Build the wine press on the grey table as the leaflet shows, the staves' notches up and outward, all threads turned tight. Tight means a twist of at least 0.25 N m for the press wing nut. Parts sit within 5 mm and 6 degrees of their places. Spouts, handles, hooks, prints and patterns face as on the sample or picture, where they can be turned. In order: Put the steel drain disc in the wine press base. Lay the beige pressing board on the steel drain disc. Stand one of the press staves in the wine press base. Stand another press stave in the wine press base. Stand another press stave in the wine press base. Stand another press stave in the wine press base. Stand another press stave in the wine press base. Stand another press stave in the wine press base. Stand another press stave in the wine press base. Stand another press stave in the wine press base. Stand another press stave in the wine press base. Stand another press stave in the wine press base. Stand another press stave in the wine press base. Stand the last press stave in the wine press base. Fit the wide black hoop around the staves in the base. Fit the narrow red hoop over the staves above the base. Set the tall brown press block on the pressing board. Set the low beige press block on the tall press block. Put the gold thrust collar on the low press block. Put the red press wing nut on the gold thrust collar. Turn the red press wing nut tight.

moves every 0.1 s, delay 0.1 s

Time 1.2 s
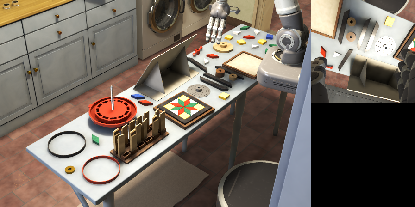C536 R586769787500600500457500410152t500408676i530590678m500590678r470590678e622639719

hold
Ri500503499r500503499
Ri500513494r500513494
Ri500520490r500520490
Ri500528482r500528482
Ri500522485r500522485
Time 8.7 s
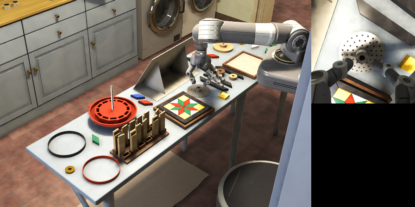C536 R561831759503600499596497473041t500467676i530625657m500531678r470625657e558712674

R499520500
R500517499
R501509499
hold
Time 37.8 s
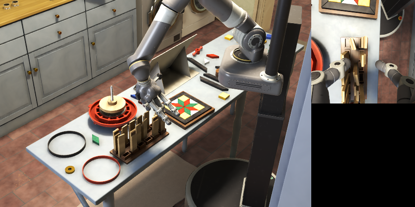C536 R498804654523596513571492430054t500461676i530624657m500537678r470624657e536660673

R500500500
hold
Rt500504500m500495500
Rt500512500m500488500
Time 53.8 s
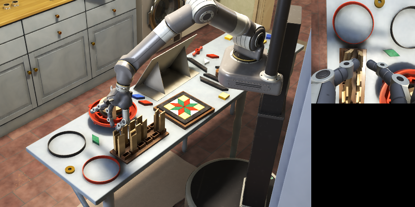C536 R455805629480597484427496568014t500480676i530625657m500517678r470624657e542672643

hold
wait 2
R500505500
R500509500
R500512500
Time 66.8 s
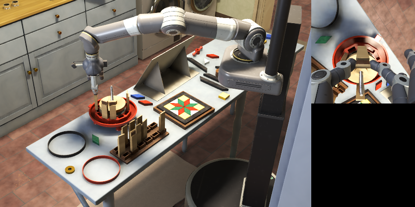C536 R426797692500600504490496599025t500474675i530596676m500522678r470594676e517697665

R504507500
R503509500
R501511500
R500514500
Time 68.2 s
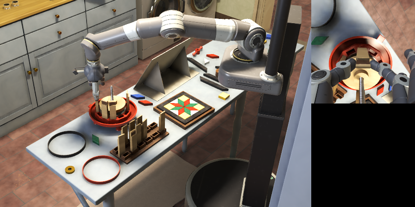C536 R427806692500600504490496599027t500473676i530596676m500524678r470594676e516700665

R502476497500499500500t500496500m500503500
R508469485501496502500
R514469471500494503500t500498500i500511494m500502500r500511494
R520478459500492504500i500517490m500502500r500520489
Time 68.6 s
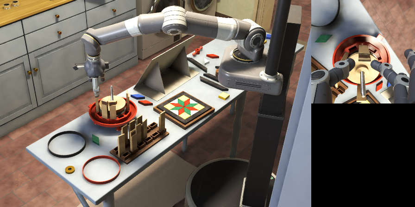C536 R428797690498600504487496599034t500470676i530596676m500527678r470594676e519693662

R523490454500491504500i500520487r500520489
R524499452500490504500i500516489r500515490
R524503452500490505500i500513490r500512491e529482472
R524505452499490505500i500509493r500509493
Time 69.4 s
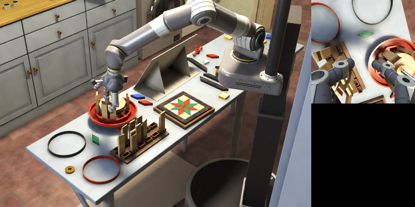C536 R448794649483599500461493592037t500469676i530624658m500529678r470624658e543673641

R524507453498491505500
R522511456498491504500
R520515461498492503500r500502498
R513518474498495502500
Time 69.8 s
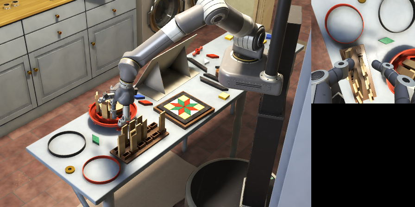C536 R458798628476597495448492585037t500469676i530624657m500529678r470623658e552670635

R506519489499498501500
R501512497
hold
hold
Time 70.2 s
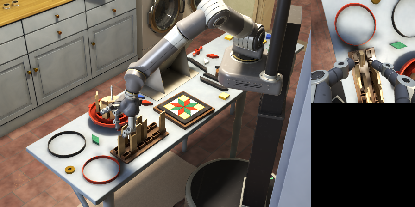C536 R462805621474596493445492583037t500469676i530624657m500529678r470623659e553672633

hold
R500501501t500504500m500495500r500502498
Rt500505500
R500501500m500495500
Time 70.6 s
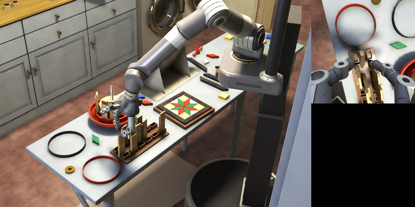C536 R462805621474596492445492583036t500469676i530624657m500529678r470623659e552672633

R500502500t500505500m500494500
R500508501t500505500
R500514501500499501500t500501500m500497499
R500516501t500506499i500497503m500490497r500501499e494509497
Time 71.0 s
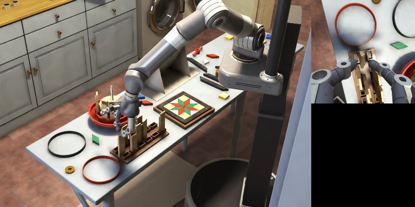C536 R462807621474596492445492583023t500475676i530624657m500522678r470622659e552673633

R500513500500500500500t500501500i500501500m500497499r500502498
R500507499t500506498i500496503m500491497r500500499
Rt500500501i500501499m500504502r500505496
Ri500502498
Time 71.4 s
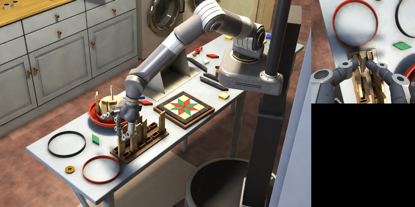C536 R461812621474596492444492583014t500478675i530623658m500516676r470620661e550676632

Rt500498501i500503497r500503497
R501500500t500503500i500504496m500497500r500503497
Rt500505500m500495500
R500501500m500495500
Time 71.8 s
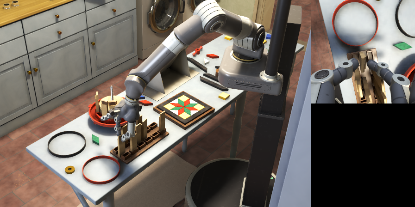C536 R462812621474596492444492583017t500479676i530620661m500519678r470620661e550676632

Rt500505500m500495500
Rt500505500m500495500
Rt500505500m500495500
Rt500502499m500496498
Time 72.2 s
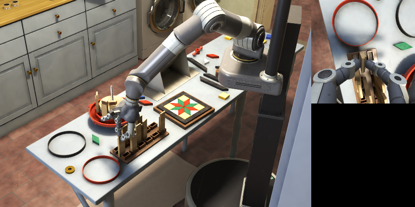C536 R462813621474596492444492583006t500484676i530620661m500513678r470621660e549676632

R500498500t500507497i500502499m500487494r500501499
R500488500t500513494i500498502m500479489r500497503
R500474500t500515493i500493505m500478489r500493505
R501460501t500515493i500492506m500477489r500492506
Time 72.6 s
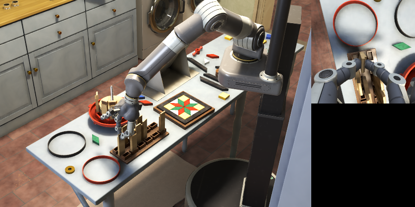C536 R462809620474596492444492583002t500485676i530620661m500511678r470619662e550675632

R500450502i500492506r500492506
R499446504500501500500i500492505r500492505
R498447508500503499500i500492505r500493505
R496449516500506499500i500492505r500496502
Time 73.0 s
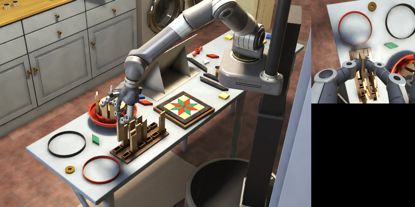C536 R461787622473596492445492583002t500486675i530609669m500511678r470608670e559664635

R494453524500508500500i500492505r500496502
R493460534501511500500r500499501
R492467542501513499500i500496502r500496502
R490476547500515499500e500495506
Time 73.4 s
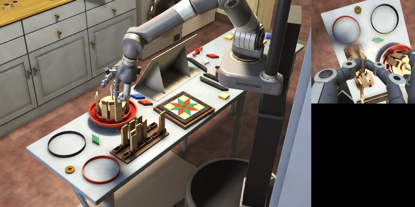C536 R459768634473596496458492590002t500486675i530601674m500511678r470606672e565656640

R490485551500517500500r500502499e496499504
R491491551501517500500i500498500
R492494553501517500500
R493496554501518500500i500497501
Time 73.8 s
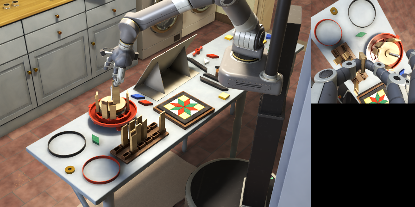C536 R455761656473596503482492598002t500486675i530598675m500511678r470604673e564654643

R495497554500518500500i500497501
R497497553500517500500
R498498554501517500500
R499503553501518500500
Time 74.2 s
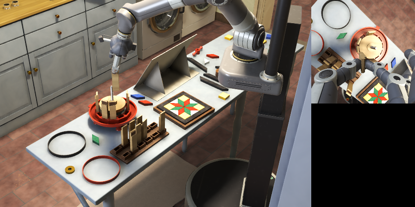C536 R453760680475596510508492599002t500486675i530595676m500511678r470606672e558655647

R499510552500517500500
R500520548500515500500
R501530543501514500500e475520502
R501540532501511500500e474524500
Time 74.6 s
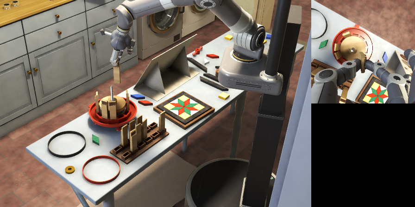C536 R453767703479596515533492594002t500486675i530595676m500511678r470606672e549660650

R500547522501507500500e475524502
R501550513500504500500e477523502
R501549507500502501500
R501539501
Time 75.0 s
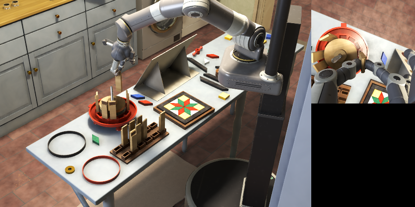C536 R453788712481597518542492590002t500486675i530595676m500511678r470606672e538670651

R500526499
R500512499
hold
R500500499500500500500
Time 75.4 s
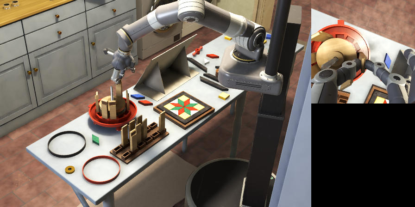C536 R453798712480596518543492590002t500486675i530595676m500511678r470606672e533676651

hold
hold
R501502498
R502506496
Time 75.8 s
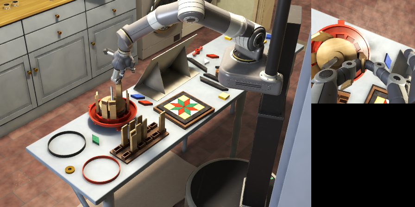C536 R453798712480596518543492590002t500486675i530595676m500511678r470606672e533676651

R501510497
R500511499
R500514501
R501516500
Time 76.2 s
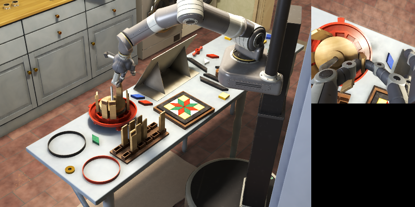C536 R453802711480596518543491590002t500486675i530595676m500511678r470606672e532678651

R500511500
R500503500
hold
hold
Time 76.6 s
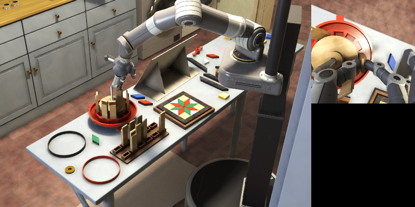C536 R453806711480596518543492590002t500486675i530595676m500511678r470606672e531680651

R500501500t500511495m500483492r500501499
Rt500504499m500494498r500501500
R500500500t500499500m500501500
R500498500t500498500m500502500
R500488500t500496500m500503500
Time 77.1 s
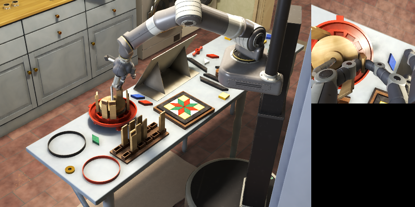C536 R453806711480596518543492590004t500485676i530595676m500512678r470605672e531680651

R499476499500499500500t500496500m500503500
R499466491500496500500
R497461481500491500500i500513493m500503500r500508495
R495468468499484500500i500517491r500513491
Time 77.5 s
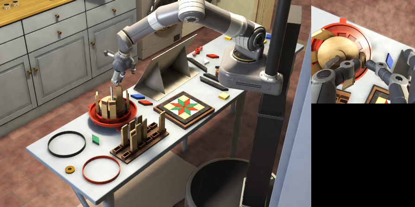C536 R453797709479596518540492591011t500481676i530595676m500516678r470606671e535674651

R495480458499479500500i500521488r500512491
R496492453499476500500i500517488r500508493
R499501449498475500500i500513491r500505496
R504507450498474500500i500508493e509490503
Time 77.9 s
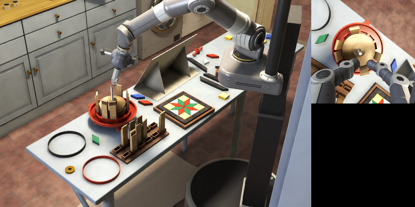C536 R451787692475596510511493599014t500481676i530616664m500517678r470617664e543665651

R509510452498474500500i500505496
R515511454498474500500r500505496
R521512456498474499500r500504496
R526511459498475499500
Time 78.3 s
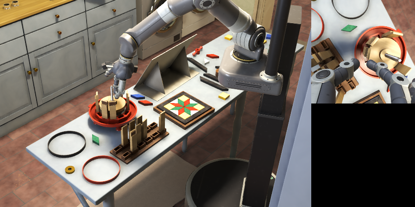C536 R455791670474596497471495596014t500481676i530624657m500518678r470621660e546661653

R529512460498476499500r500504497
R529516464499478499500r500505496
R526520470499481499500r500503497
R517521481499488499500
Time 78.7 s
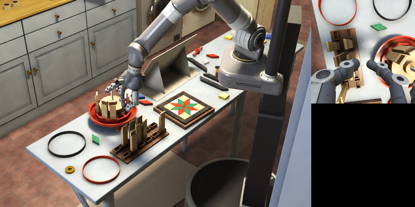C536 R467797652478597487438497579014t500481676i530625657m500518678r470624658e548657657

R508519493499494500500
R503512498r500503497
hold
hold
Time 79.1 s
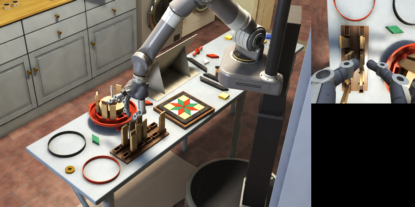C536 R472805646480597483429497570014t500481676i530625657m500518678r470622660e545659658

hold
R500504501
R500509501
R500512500
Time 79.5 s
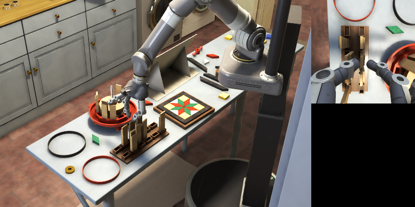C536 R472805647480597483429498571014t500481676i530625657m500518678r470622659e544659659

R500512500
R500511500
R500509500
R500506500
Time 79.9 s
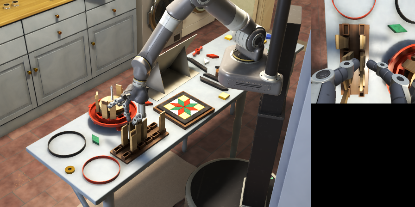C536 R472811646480597483429498571014t500481676i530625657m500518678r470622659e541662659

hold
hold
hold
R502500499502501501500t500505500m500495500r500503497
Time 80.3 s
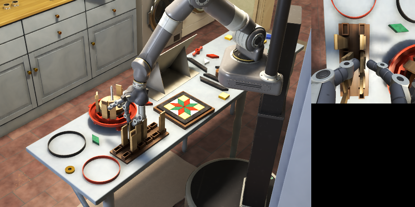C536 R472812646480597483429498571014t500481676i530625657m500518678r470622659e540663660

R503501498503501503500
Rt500505500m500495500
R500500500501501501500t500505500m500495500r500503497
Rt500502499m500496498
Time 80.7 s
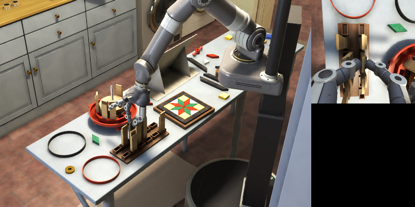C536 R473812646477596486430494571006t500485676i530625657m500514678r470622660e541662658

Rt500507497i500495504m500488495r500500499
R500498500t500512494i500493506m500480490r500497503
R500488500t500514493i500493506m500478489r500494505
R500475500500499500500t500514493i500492506m500477489r500493505
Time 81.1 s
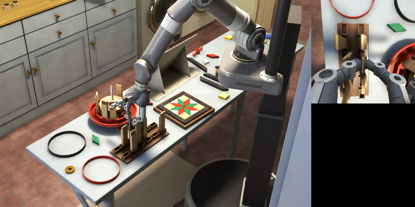C536 R472812646477596487431493572002t500486675i530620661m500512678r470618663e542662657

R499461502500498500500t500514494i500492506r500493505
R495452505500495500500i500492506r500494504
R484454514500485500500i500492505r500493504e512484514
R473461523500476499500i500492505r500493504
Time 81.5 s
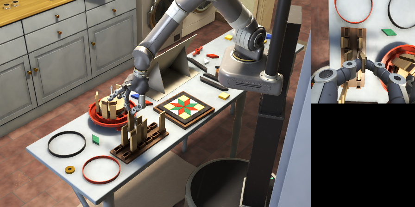C536 R471794647477596485426493566002t500487675i530611668m500512677r470610669e551654658

R466468529500471499500i500492505r500493504
R464470531500468500500i500492505r500493504
R464471531500467500500
R464471531500467500500
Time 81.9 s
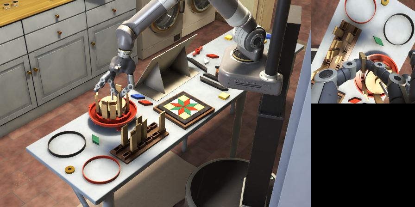C536 R456779659486596477404493527002t500487675i530601674m500512677r470602673e546653670

R463472531500467499500i500499500r500497501
R464472530500467499500
R467475527499470500500
R470477525499473500500i500498501r500497501
